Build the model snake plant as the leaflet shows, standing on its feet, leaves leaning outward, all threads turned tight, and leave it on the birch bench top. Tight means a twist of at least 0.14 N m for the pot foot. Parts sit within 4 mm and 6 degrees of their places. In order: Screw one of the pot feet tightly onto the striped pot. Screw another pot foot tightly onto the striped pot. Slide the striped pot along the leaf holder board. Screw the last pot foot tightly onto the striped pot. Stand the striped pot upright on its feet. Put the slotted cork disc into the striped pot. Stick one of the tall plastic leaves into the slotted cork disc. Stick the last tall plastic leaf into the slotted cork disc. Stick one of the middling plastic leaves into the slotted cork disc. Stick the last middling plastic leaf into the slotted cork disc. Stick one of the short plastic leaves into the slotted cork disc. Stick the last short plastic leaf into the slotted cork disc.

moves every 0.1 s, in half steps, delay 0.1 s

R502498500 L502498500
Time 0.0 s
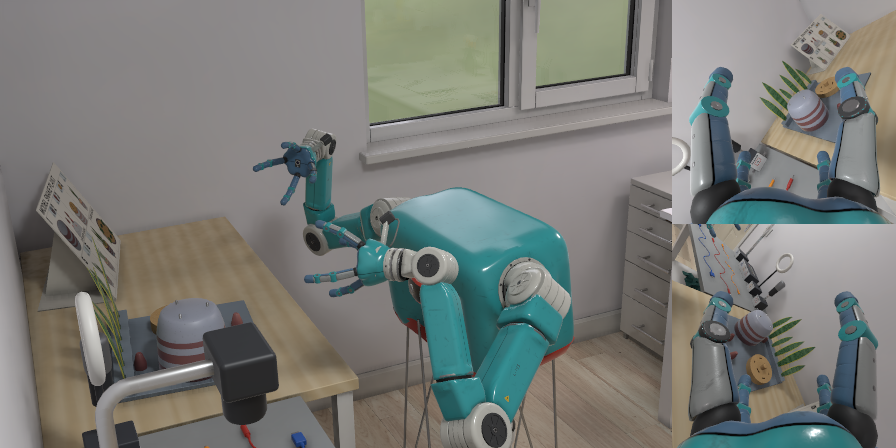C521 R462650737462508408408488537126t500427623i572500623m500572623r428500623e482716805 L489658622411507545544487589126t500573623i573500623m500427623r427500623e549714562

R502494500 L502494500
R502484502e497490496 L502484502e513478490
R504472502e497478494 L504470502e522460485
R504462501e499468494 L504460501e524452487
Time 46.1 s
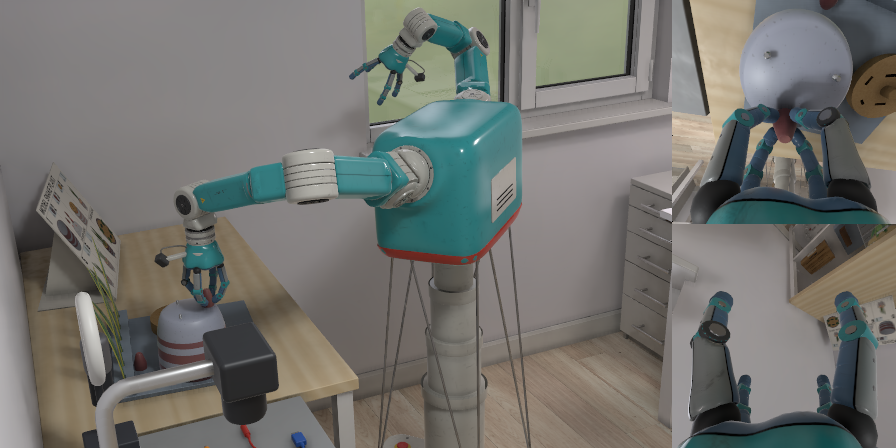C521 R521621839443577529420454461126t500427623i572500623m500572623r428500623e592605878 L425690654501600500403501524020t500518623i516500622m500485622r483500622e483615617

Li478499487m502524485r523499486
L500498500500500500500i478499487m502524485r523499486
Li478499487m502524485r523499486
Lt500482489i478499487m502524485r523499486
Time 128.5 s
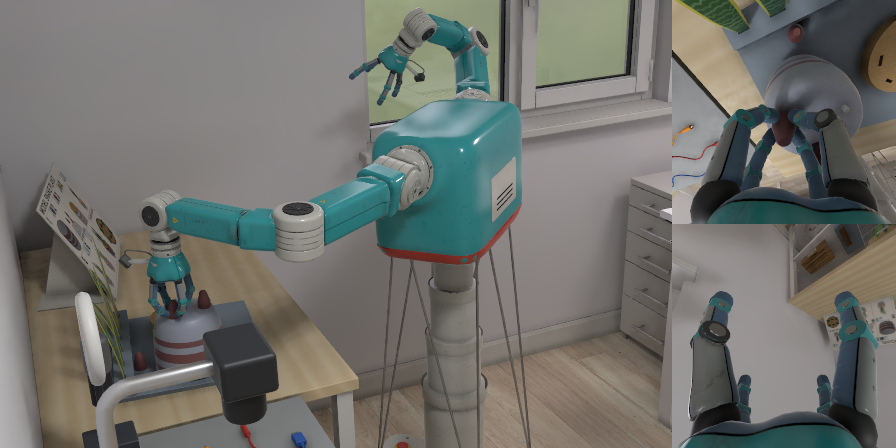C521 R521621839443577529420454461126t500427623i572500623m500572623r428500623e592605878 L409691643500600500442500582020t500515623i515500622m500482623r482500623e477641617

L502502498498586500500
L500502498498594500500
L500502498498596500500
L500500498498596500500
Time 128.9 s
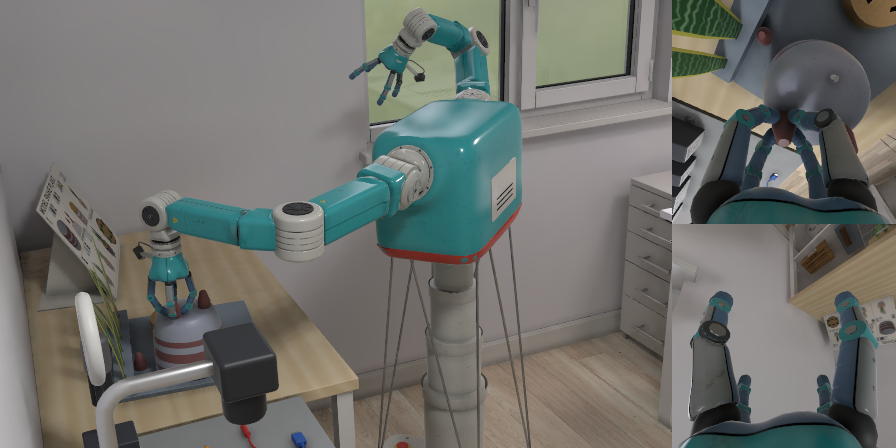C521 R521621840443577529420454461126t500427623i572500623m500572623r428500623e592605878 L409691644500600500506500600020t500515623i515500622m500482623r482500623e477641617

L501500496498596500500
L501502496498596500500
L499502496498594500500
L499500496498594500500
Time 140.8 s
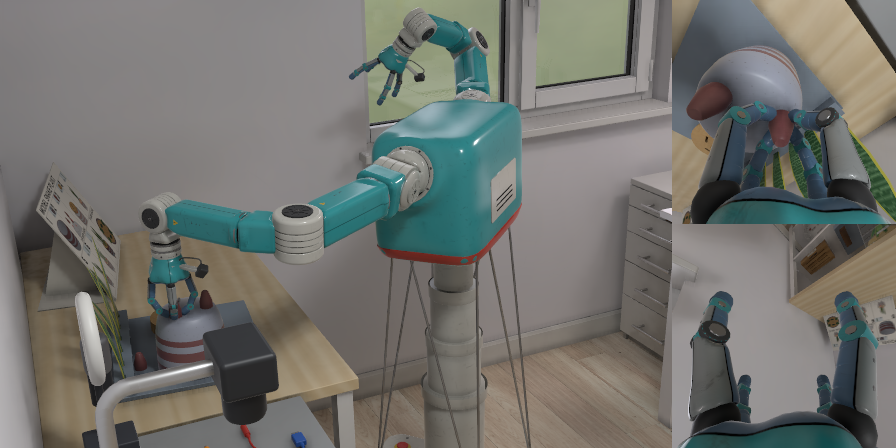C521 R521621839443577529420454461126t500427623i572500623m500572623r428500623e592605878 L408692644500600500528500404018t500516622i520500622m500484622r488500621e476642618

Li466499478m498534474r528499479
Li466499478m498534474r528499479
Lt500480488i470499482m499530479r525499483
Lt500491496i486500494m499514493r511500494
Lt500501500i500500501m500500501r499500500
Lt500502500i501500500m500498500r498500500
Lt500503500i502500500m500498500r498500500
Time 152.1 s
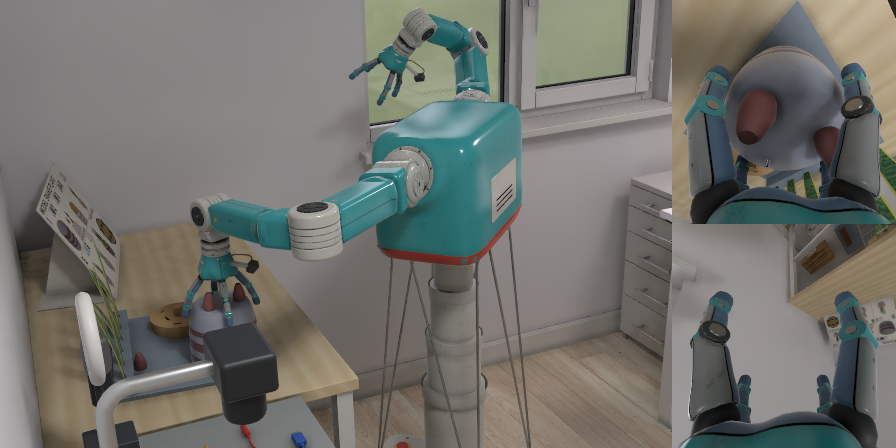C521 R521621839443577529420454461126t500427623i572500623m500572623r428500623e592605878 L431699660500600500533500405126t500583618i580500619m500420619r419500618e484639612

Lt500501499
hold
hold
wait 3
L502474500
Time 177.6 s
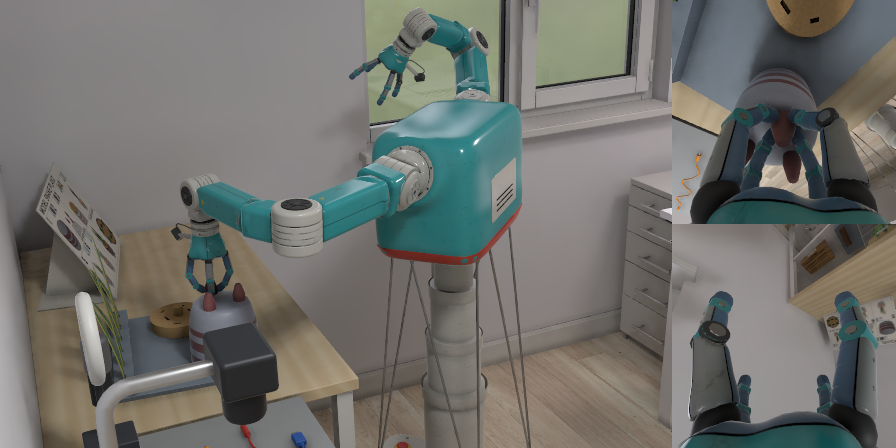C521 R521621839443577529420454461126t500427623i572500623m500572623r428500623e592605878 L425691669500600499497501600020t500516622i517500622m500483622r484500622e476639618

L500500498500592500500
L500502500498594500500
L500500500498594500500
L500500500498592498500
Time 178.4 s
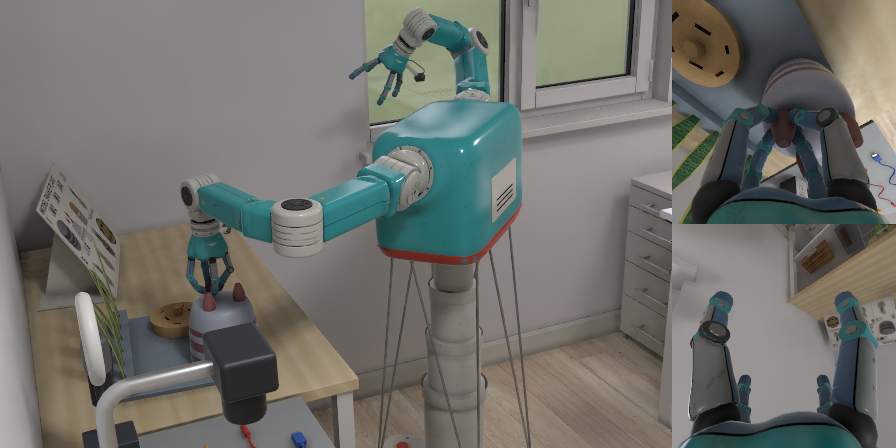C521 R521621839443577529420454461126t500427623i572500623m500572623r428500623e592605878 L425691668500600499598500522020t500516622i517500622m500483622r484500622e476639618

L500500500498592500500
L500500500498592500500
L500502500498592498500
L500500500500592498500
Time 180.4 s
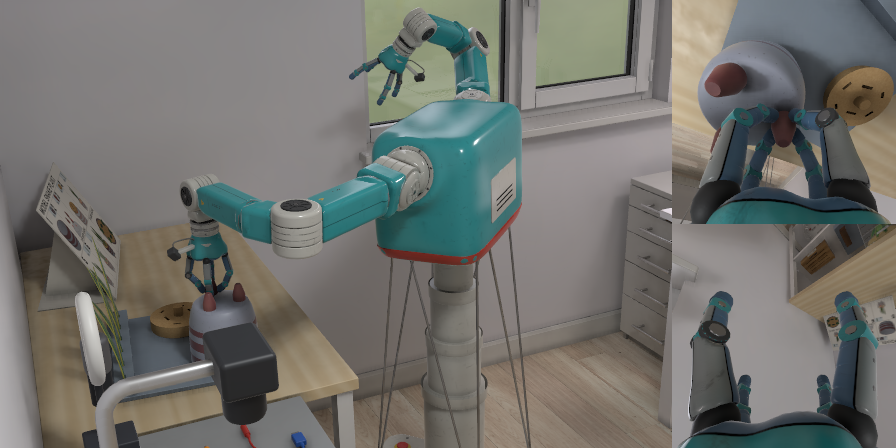C521 R521621839443577529420454461126t500427623i572500623m500572623r428500623e592605878 L424691668500600499400500510020t500516623i517500622m500483622r484500622e476639618

L502500500500578498500m501518491
L502500500500542500500m501518491
L502500500500512500500m501518491
Lm501518491
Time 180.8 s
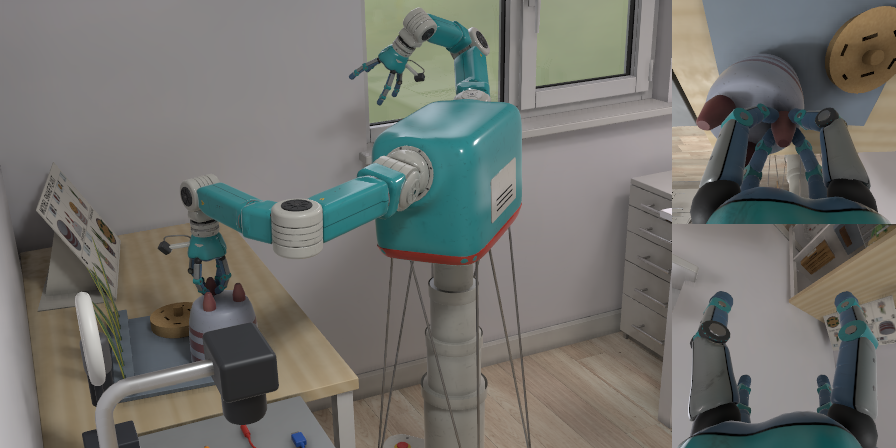C521 R521621839443577529420454461126t500427623i572500623m500572623r428500623e592605878 L424691668500600500410500545020t500516623i517500622m500483622r484500622e476639618

Lm501518491
Lt500493497i490500495m501511495r511500494
Lt500499499i498500499m500502499r502500499
Lt500501500i501500500m500499500r499500500
Lt500502500i502500500m500498500r498500500
Lt500503500i503500500m500497500r497500500
hold
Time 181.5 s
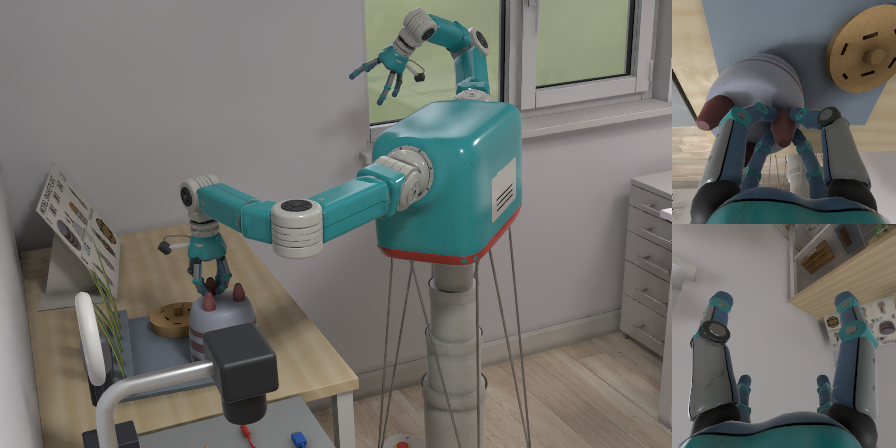C521 R521621839443577529420454461126t500427623i572500623m500572623r428500623e592605878 L425691669500600500410500544025t500519623i520500622m500480622r481500622e476639618

Lm500499500
Lt500502500m500499500r498500500
L500496498500494500500t500502500m500499500
L500492498500480500500i501500501m500498501r498500501
L500488500500456502500
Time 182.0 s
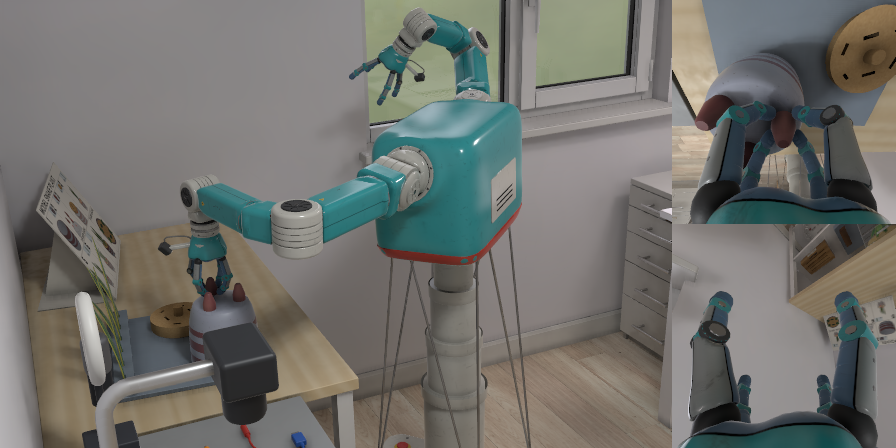C521 R521621839443577529420454461126t500427623i572500623m500572623r428500623e592605878 L425691668500600500409500541030t500522623i521500622m500479622r479500622e476639618

L500490500500426502500i501500501
L502496500502402500500
L502498498502392500500t500501500
L500498498500392500500
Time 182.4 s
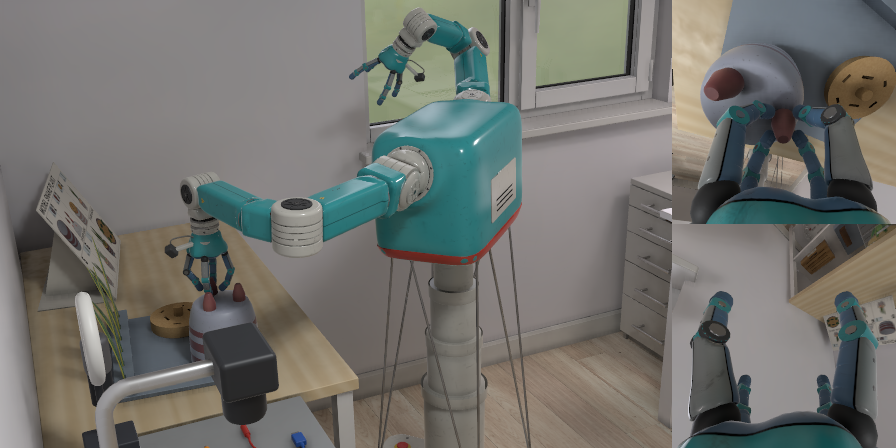C521 R521621839443577529420454461126t500427623i572500623m500572623r428500623e592605878 L425690669500600500402500482031t500522623i522500623m500477623r478500623e476638618

L500498500500392500500
L502498500502392500500
L502498500502392502500
L500498500500392502500
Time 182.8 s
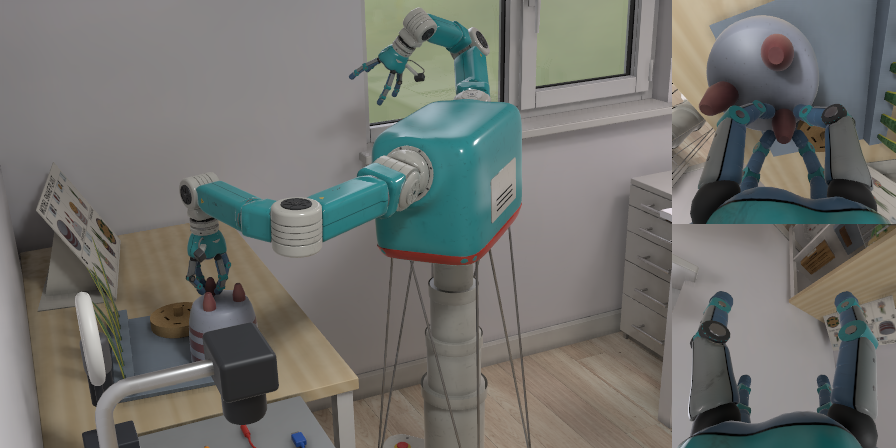C521 R521621839443577529420454461126t500427623i572500623m500572623r428500623e592605878 L425690668500600500445500416032t500523623i523500623m500477623r477500623e476638618

L500498500502392500500
L500498500502392500500
L502498498502392500500
L502496498502392500500
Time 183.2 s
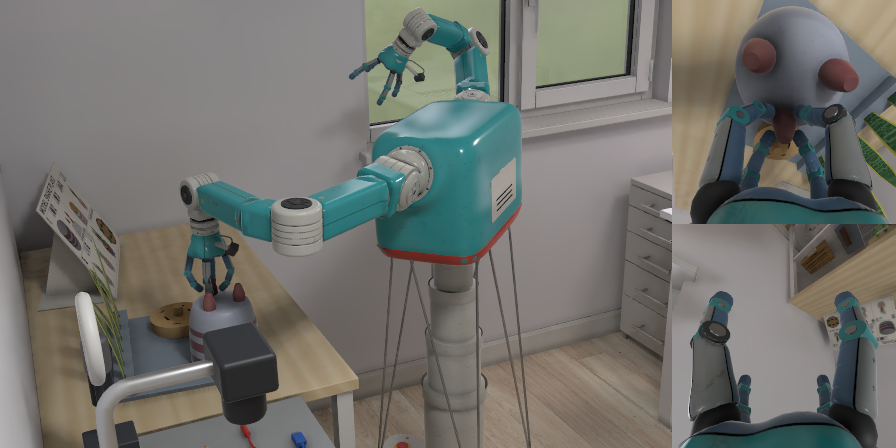C521 R521621839443577529420454461126t500427623i572500623m500572623r428500623e592605878 L424690669500600499523499403032t500523623i523500623m500477623r477500623e476638618

L500496500500392500500
L500498500500392500500
L500498500502392502500
L502498500502392502500
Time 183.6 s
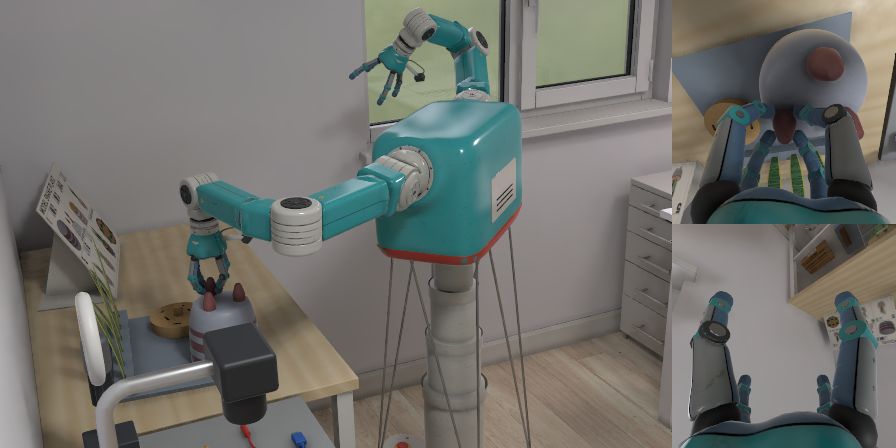C521 R521621839443577529420454461126t500427623i572500623m500572623r428500623e592605878 L424690668500600499587499450032t500523623i523500623m500477623r477500623e476638618

L502498498502392500500
L500498498502392500500
L500498500500392500500
L502498500500392500500
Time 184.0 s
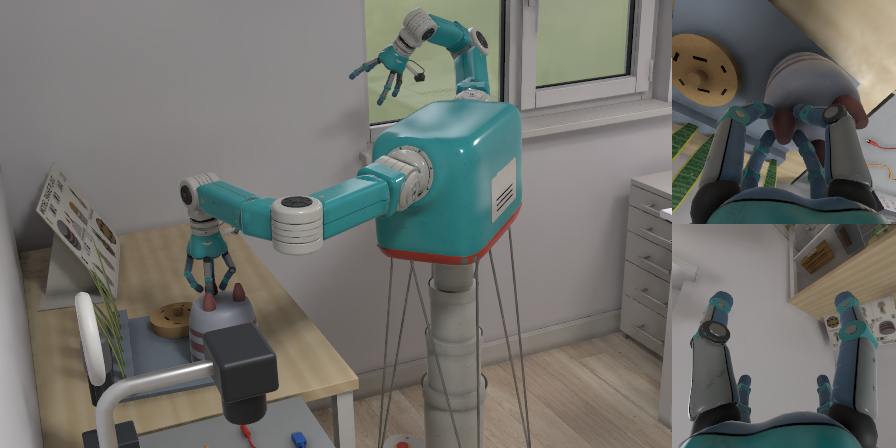C521 R521621839443577529420454461126t500427623i572500623m500572623r428500623e592605878 L424690668500600500596500529032t500523623i523500623m500477623r477500623e476638618

L502498500502392502500
L502496500502392502500
L500496498502392500500
L500498498502392500500
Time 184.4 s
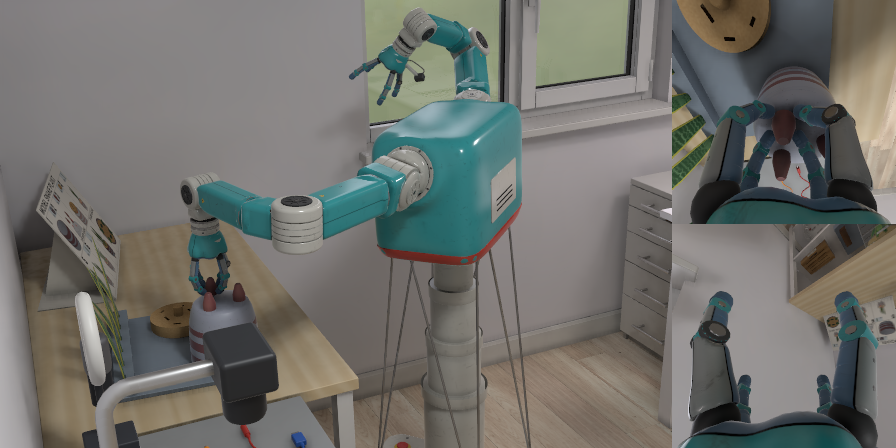C521 R521621839443577529420454461126t500427623i572500623m500572623r428500623e592605878 L425690669500600500544500590032t500523623i523500623m500477623r477500623e476637618

L502498500500392500500
L502498500500408500500
L500498500500450502500
hold
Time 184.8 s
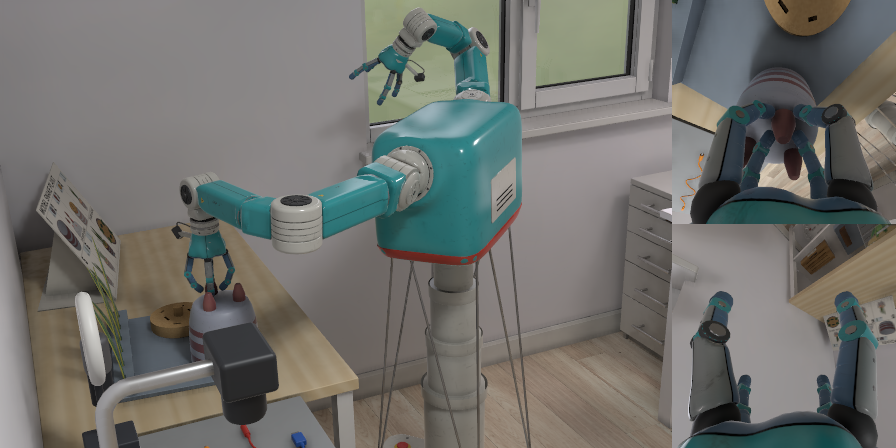C521 R521621839443577529420454461126t500427623i572500623m500572623r428500623e592605878 L425690668500600499475501597032t500523623i523500623m500477623r477500623e476637618

hold
Lt500498501i497500500m500503500r503500500
Lt500496501i495500500m500505500r505500500
Lt500495500i494500500m500505500r505500500
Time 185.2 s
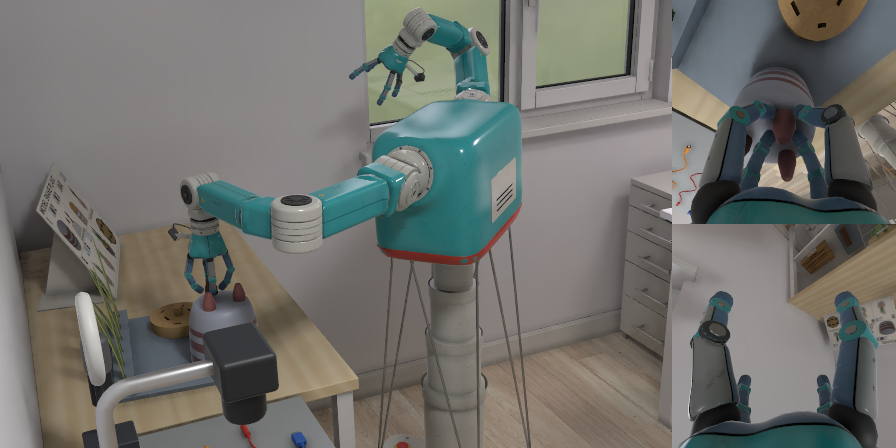C521 R521621839443577529420454461126t500427623i572500623m500572623r428500623e592605878 L425690668500600499473501596029t500521624i520500623m500479623r480500623e476637618

Lt500494500i494500500m500506500r505500500
Lt500494500i499500500m500501500r501500500
Lt500495497i491500496m500508496r508500496
L502500500t500489493i481500490m500518490r518500490
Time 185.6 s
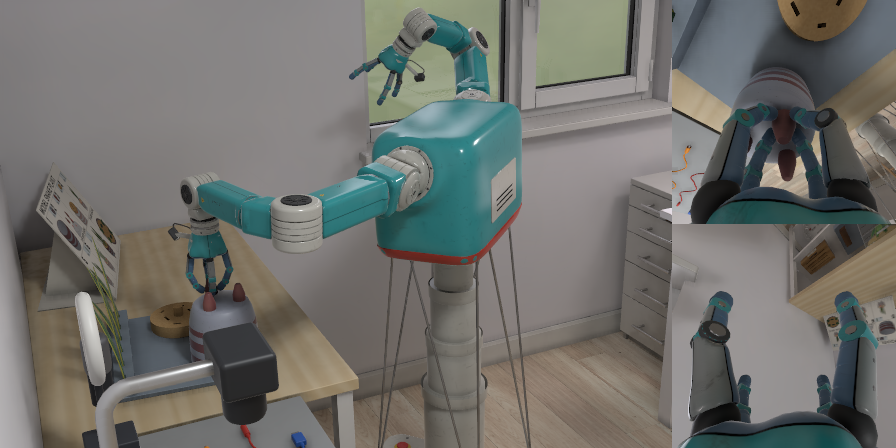C521 R521621839443577529420454461126t500427623i572500623m500572623r428500623e592605878 L424690668500600499473501596023t500518624i518500624m500481624r481500624e476637618

Lt500483489i473500483m500527483r526500484
L502500500t500483490
L502500500m500525485
L502500500t500484491i475500485
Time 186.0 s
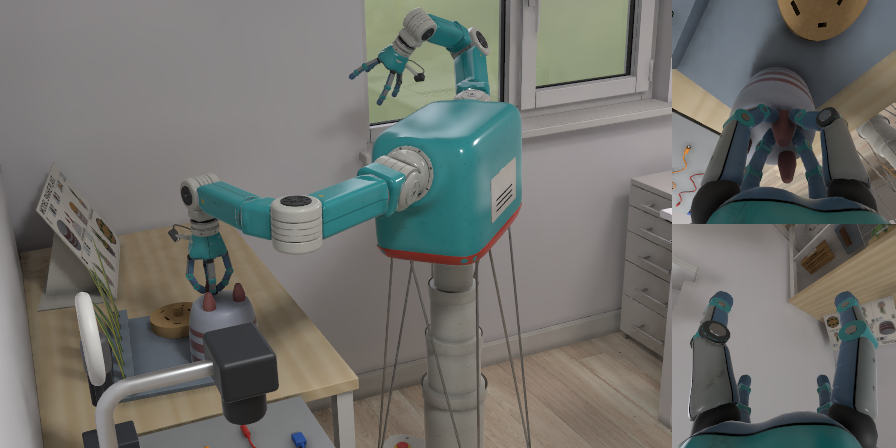C521 R521621839443577529420454461126t500427623i572500623m500572623r428500623e592605878 L425690668500600499473501596020t500516622i517500623m500483622r483500622e476637618

L502502500r524500486
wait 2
L502502500502502498500
L502502500500532498500
L502502500500570500500
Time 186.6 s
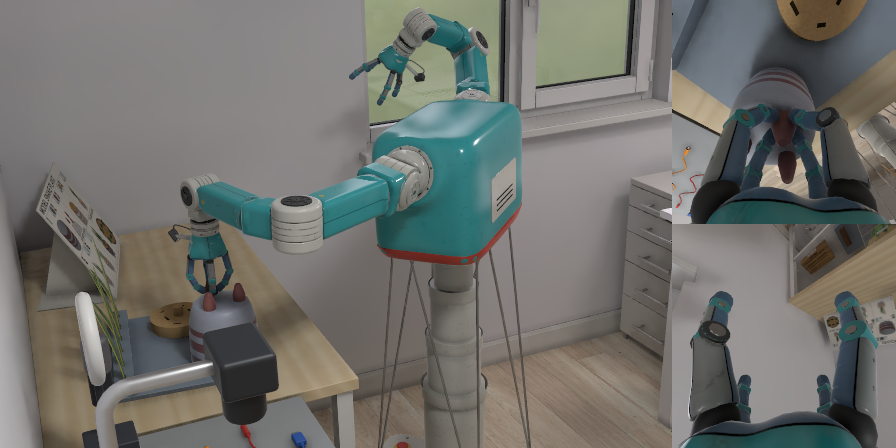C521 R521621839443577529420454461126t500427623i572500623m500572623r428500623e592605878 L425691668500600499482501598020t500516622i517500623m500483622r483500622e476637618

L502500500500590500500
L502502500498594498500
L500502500498594498500
L500500500498594500500
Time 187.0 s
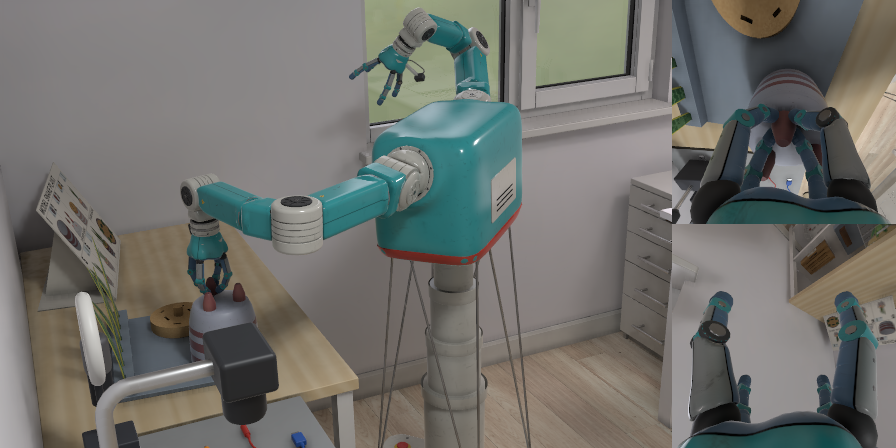C521 R521621839443577529420454461126t500427623i572500623m500572623r428500623e592605878 L425691668500600499548501587020t500516622i516500623m500483622r483500622e476638618

L502500500500594500500
L500502500500596498500
L500502500498594498500
L500500500498594500500
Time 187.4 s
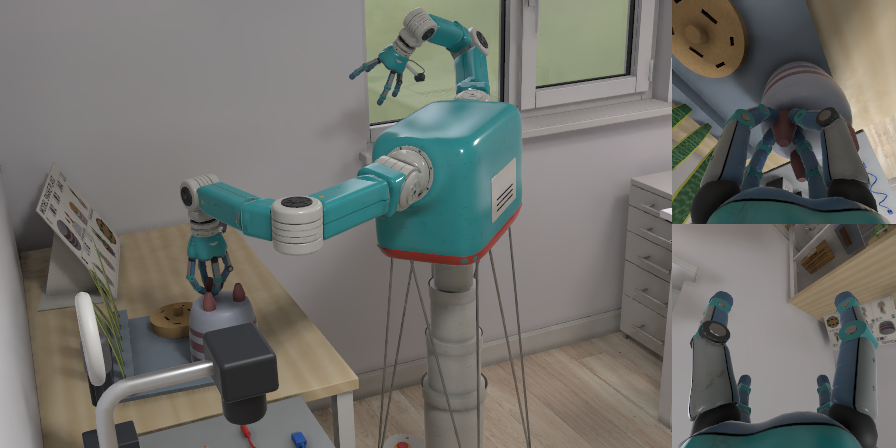C521 R521621839443577529420454461126t500427623i572500623m500572623r428500623e592605878 L425691668500600500594500535020t500516622i516500622m500483622r483500622e476638618

L500500500498594500500
L500502500498594500500
L500502500498594500500
L500500500498594498500
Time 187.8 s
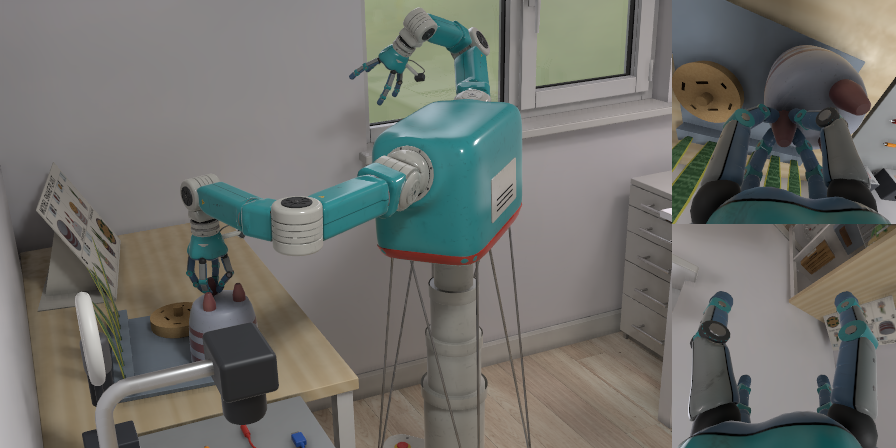C521 R521621839443577529420454461126t500427623i572500623m500572623r428500623e592605878 L425691668500600499594500465020t500516622i516500622m500483622r483500622e476638618

L500500500498594498500
L500502500500594500500
L500502500500594500500
L500500500498596500500
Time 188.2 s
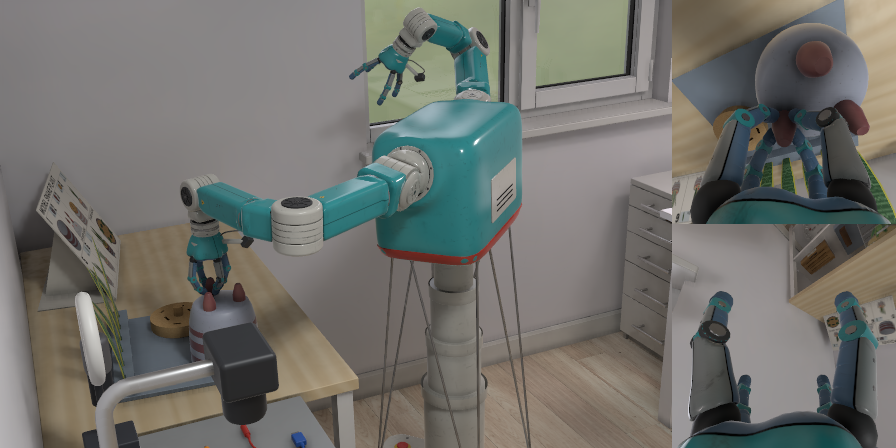C521 R521621839443577529420454461126t500427623i572500623m500572623r428500623e592605878 L425691668500600500549500413020t500516622i516500622m500483622r483500622e476638618

L500500500498594500500
L500500500498594500500
L500502500498594500500
L500502500498594500500
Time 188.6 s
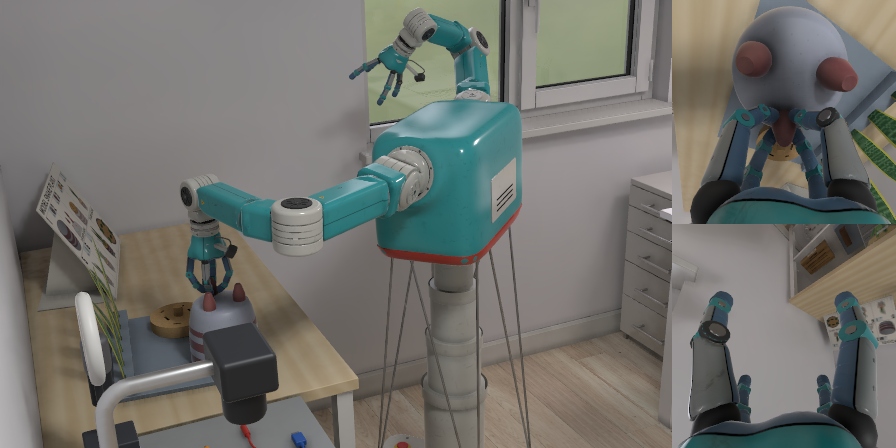C521 R521621839443577529420454461126t500427623i572500623m500572623r428500623e592605878 L425691668500600499480499402020t500516622i516500622m500483622r483500622e476638618

L500500500500594500500
L500500500500594500500
L502502500498594500500
L502502500498594500500
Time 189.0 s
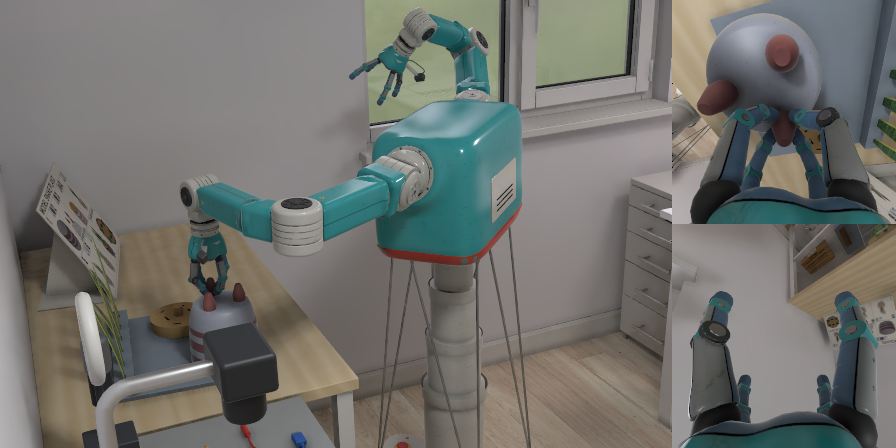C521 R521621839443577529420454461126t500427623i572500623m500572623r428500623e592605878 L425691668500600500421500438020t500516622i516500622m500483622r483500622e476638618

L502500500498594500500
L502500500500594500500
L502502500500594500500
L502502500498594500500
